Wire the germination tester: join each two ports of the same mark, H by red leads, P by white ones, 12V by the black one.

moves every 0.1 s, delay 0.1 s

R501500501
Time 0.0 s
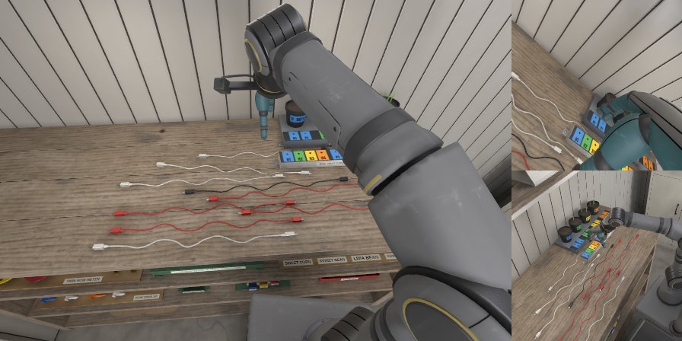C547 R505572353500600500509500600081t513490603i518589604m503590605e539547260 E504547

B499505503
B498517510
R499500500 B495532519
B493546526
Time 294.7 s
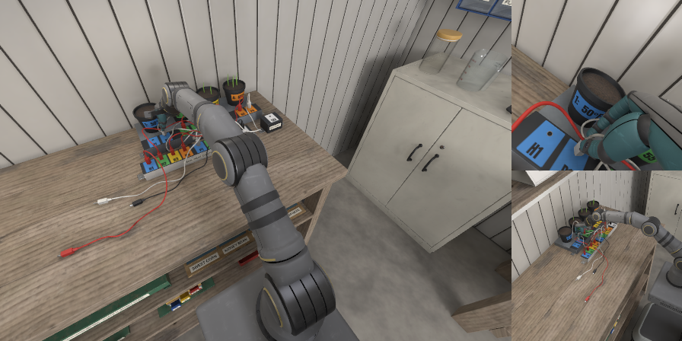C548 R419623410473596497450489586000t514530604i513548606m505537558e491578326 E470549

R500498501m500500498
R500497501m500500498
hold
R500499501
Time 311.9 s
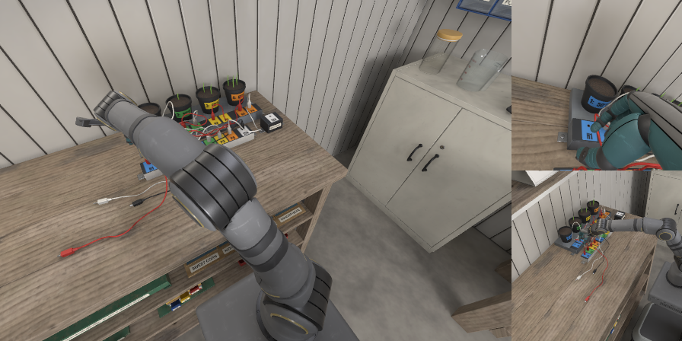C549 R410608375465593505498493600014t513521604i513558605m505536562e486558294 E470549

R478501426495487508500
R479505426495486508500
R479510426495486508500
R479520426495486509500
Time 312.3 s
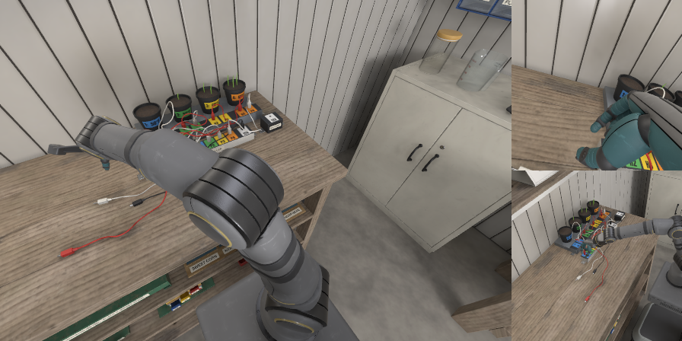C549 R402608351456590495484497599014t513521604i513558605m505536562e493552286 E470549

R478529426496487509500
R479538428496487509500
R480543431495487509500
R483543440495487508500
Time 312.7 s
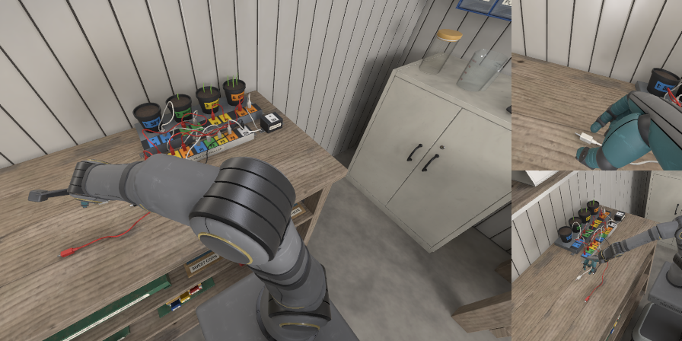C548 R395617328449585485470498595014t513521604i513558605m505536562e496551281 E470549

R487540452495488508500
R491531468497491506500
R496521481498494504500
R499511492499496502500
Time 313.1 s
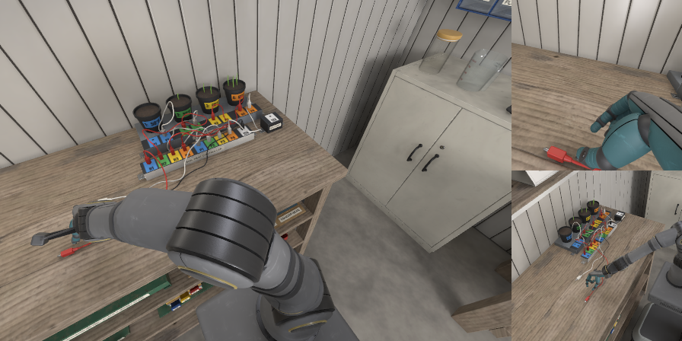C548 R390629313445580475459500591014t513521604i513558605m505536562e491552276 E470549

hold
hold
hold
hold
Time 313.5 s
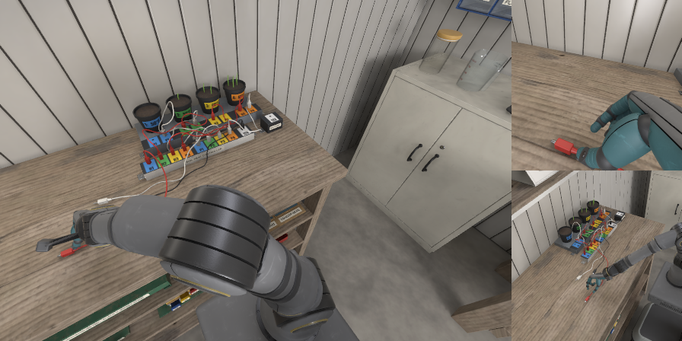C548 R390631312445579474457500590014t513521604i513558605m505536562e490553275 E470549

hold
hold
R500500501
R500500502
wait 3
R495506498495500508500
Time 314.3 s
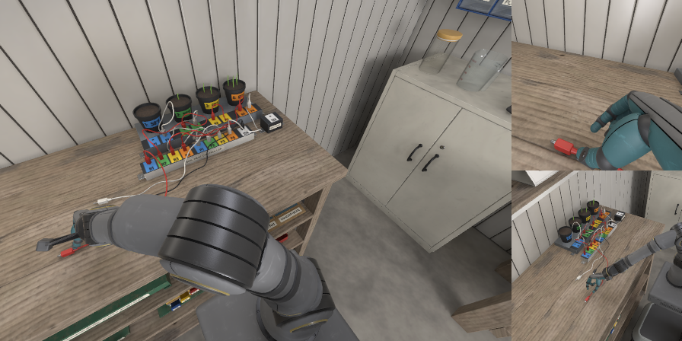C548 R390631312445579473456500590014t513521604i513558605m505536562e489553275 E470549

R489512495491500516500
R485517492488500522500
R484517492488500524500e466524476
R489517496492500518500
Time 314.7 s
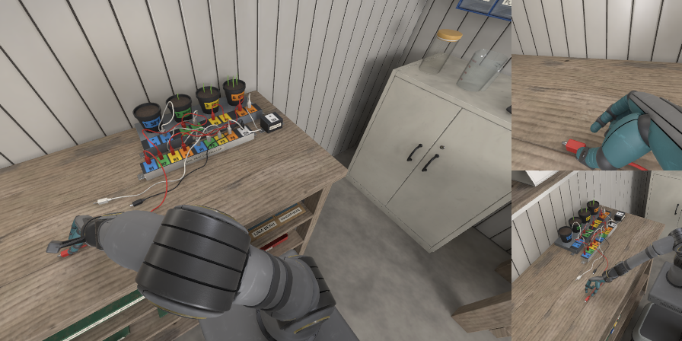C548 R386635310433567467456501590014t513521604i513558605m505536562e485556271 E470549

R494516498
R498513500498500505500
R500510501
hold
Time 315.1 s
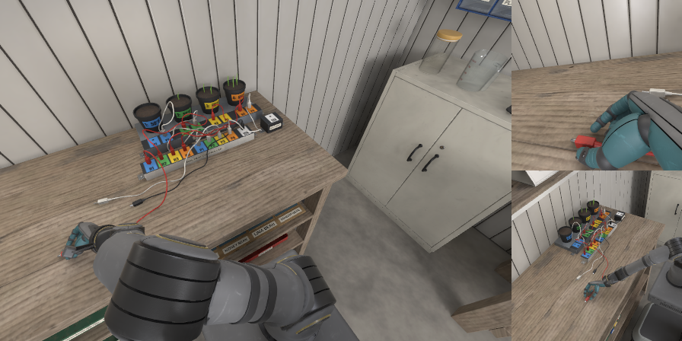C548 R383639309426556464456500590014t513521604i513558605m505536562e477562267 E470549

hold
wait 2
Rt500503500i500498500
Rt500505500i500496500
Ri500496500
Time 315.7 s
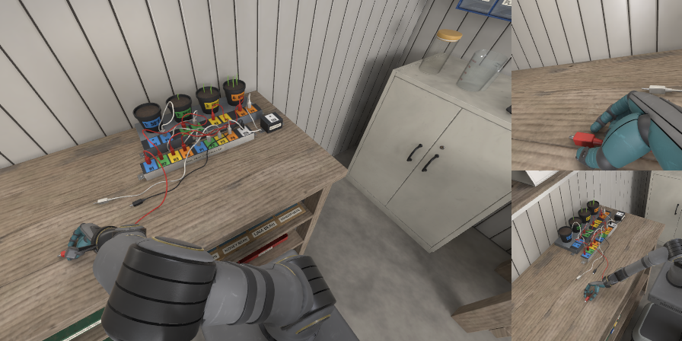C548 R383640309425556463456500590013t513521604i513558605m505536562e476563267 E470549

Rt500504500i500495500
Rt500504500i500495500
Rt500504500i501495500
Rt500504500i501495500
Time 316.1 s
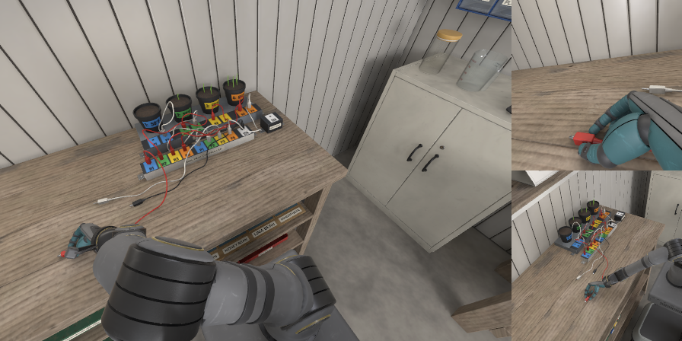C548 R383640309425556463456501590005t513527604i513553605m505536562e476563267 E470549

Rt500504500i501495500
Rt500506498i501493498m500500499
Rt501513495i502486494m500500497
R500499501t502520492i503481491
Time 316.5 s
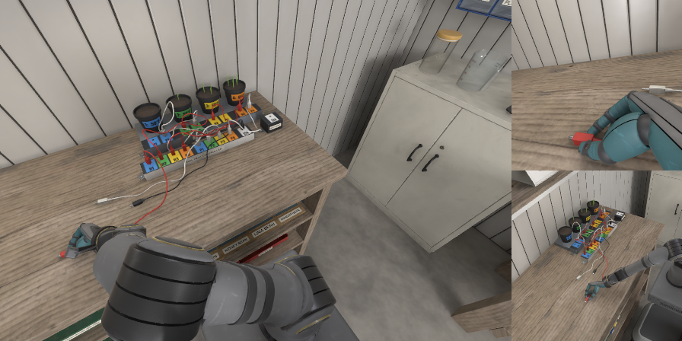C548 R383640309425556463456501590002t513529605i514550606m505536562e476563267 E470549

R500493501t502519492m500500497
R500485502501500499500t502520492i503482492m500500497
R499473507504498497500
R498463515507496493500t504519492m500500497
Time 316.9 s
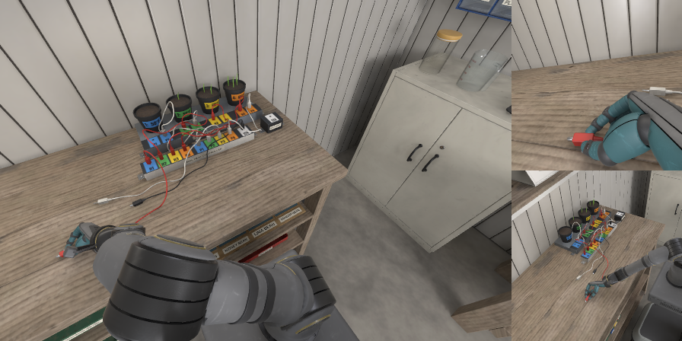C548 R383639309426556464456500590000t512530604i515548605m505537558e477562267 E470549

R497460526510494491500
R497460536512494490500
R497462541513494490500m500500498e516490534
R498463544513494490500e511495527
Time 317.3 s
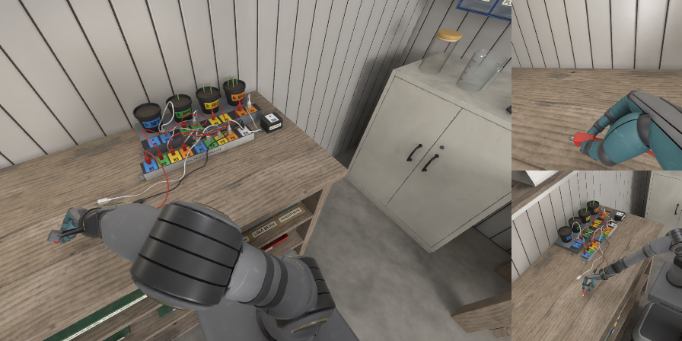C548 R382628315433565465451497587000t512530604i513548605m505537556e483557275 E470549

R500465545512494491500e502500514
R502467545512494491500m500501498e494504503
R505467548513494489500
R509464554515493486500
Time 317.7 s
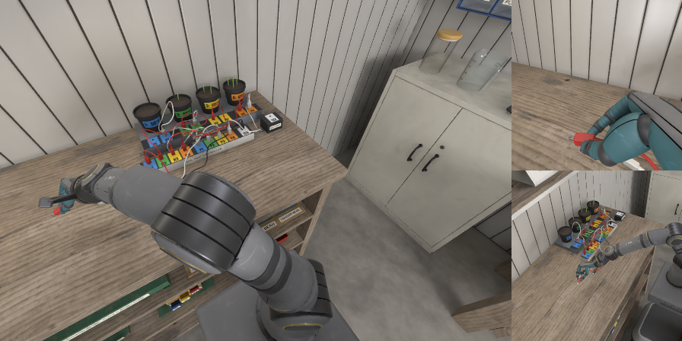C549 R382617328442575470445491583000t512530604i513548605m506537554e485556281 E470549

R516466561517493484500
R523471564518492484500
R529480563519492484500
R535488559519491484500
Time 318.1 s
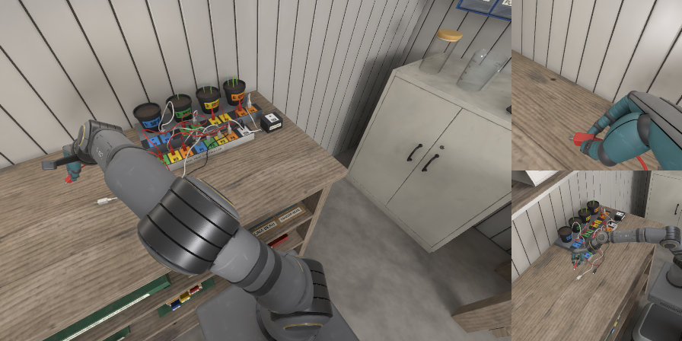C548 R386607346456588480437486576001t512530604i513548605m506538553e480559283 E470549

R541494555519491484500
R546497551518491484500
R550498547518491484500
R553499543518491483500
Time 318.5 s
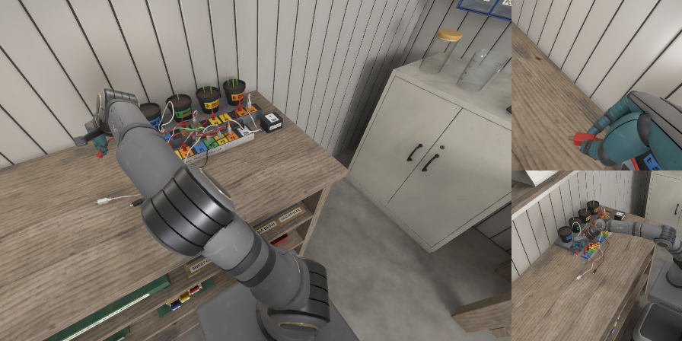C549 R399605364474596495427484567001t512530604i513548605m506538553e479561289 E470549

R555500540518491483500
R556500539518491483500
R544500542518490484500t504520492
R523500548518491484500
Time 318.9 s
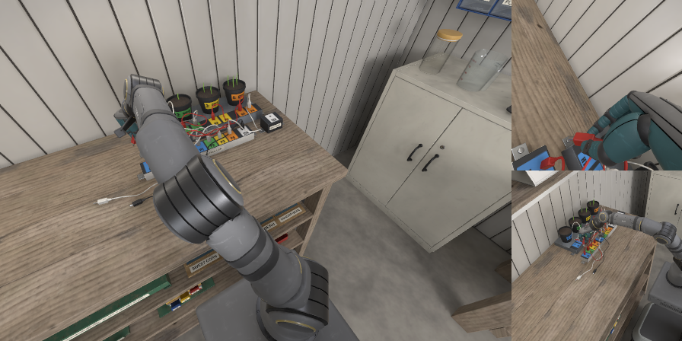C549 R416605377491599512418486556001t512530604i514548605m506538553e482559292 E470549

R495503550519491484500
R471509548519491484500
R459519540518491484500
R457530531518491484500
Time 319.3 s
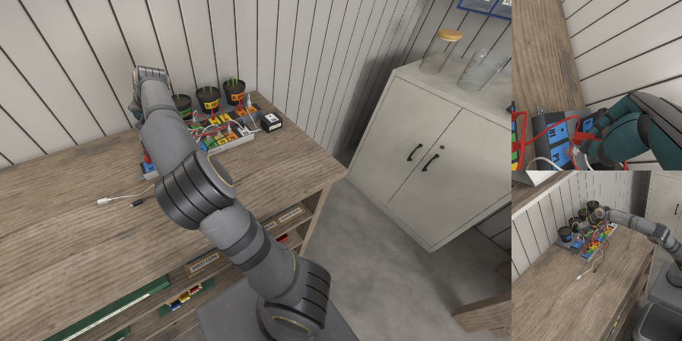C549 R419605393507595532411491545001t514530604i514548605m506538553e477566300 E470549

R465538522515492487500
R476540513512494491500
R487534507507496495500
R494525503
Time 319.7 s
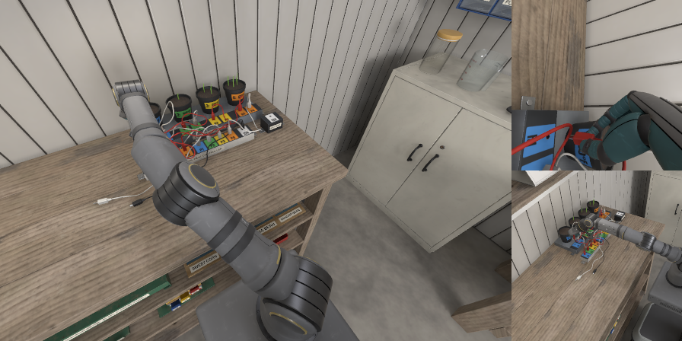C549 R408615402518586548407499536001t514530604i514548605m506538553e469581308 E470549

R499516501t501520492i503481491
R503508501
R505503501
R507500501
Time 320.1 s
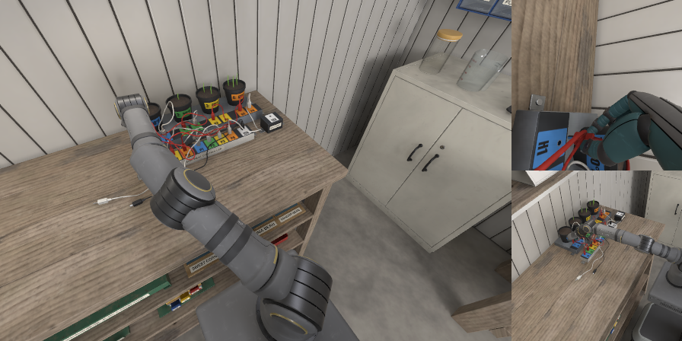C549 R407622403519584551406500534000t513530604i516548605m506538553e468583307 E470549

R506500501
R506500501
hold
hold
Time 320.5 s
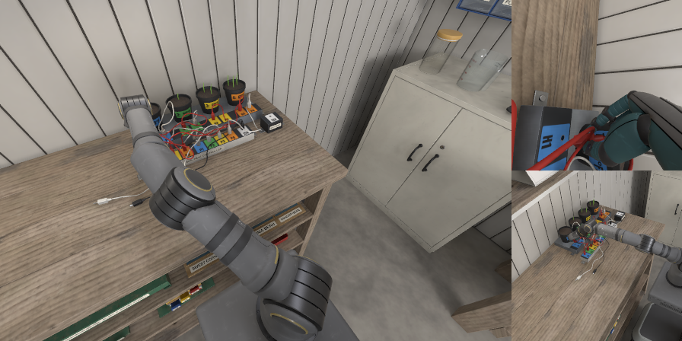C549 R409622403518584551406500534000t509531604i517548605m506538553e468582307 E470549

hold
R501499500500500501500
R502500500501500507500e507486496
R504502499502499514500
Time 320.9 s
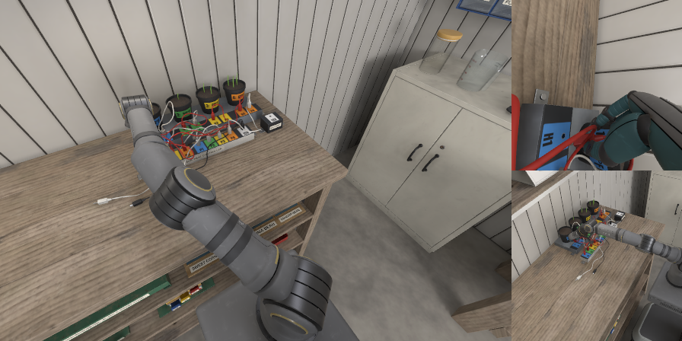C549 R409622403518584551406500535000t509531603i517548605m506538553e468581307 E470549

R506504498502499520500
R507505497503500521500
R504506500502501516500
R501507504
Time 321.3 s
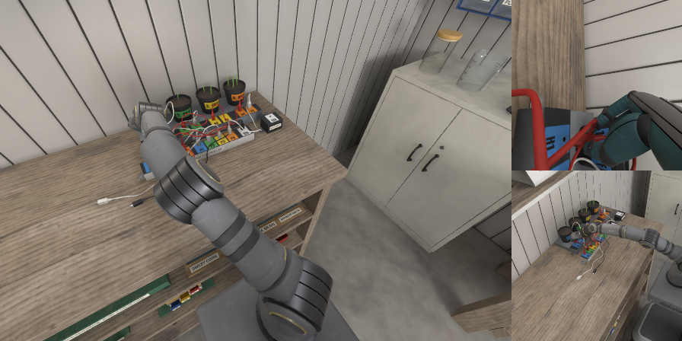C549 R410623403503585553407482533000t509531603i517548605m506538553e474573306 E470549

R499506505
R499505504
R500504502
R501504500
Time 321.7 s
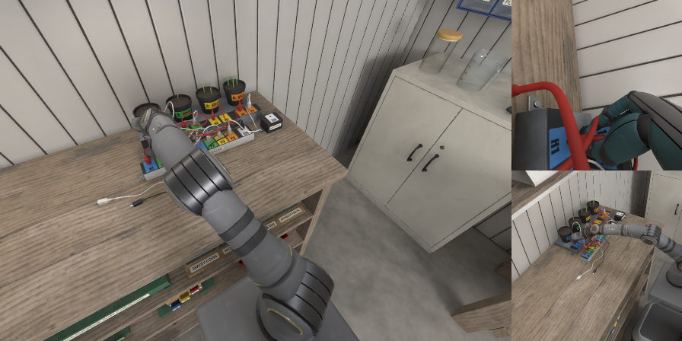C549 R409625404497584554409475534000t509531603i517548605m506538553e477572308 E470549

R501504500
hold
R501504501
hold
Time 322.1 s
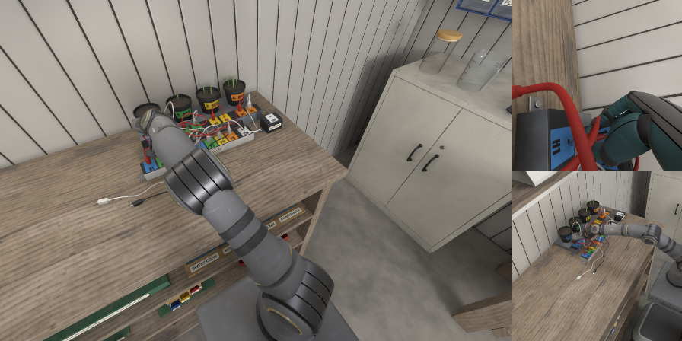C548 R409625404497584554410474534000t508532603i517548605m506538553e477572308 E470549

hold
R501500501
R501497500
R500496499
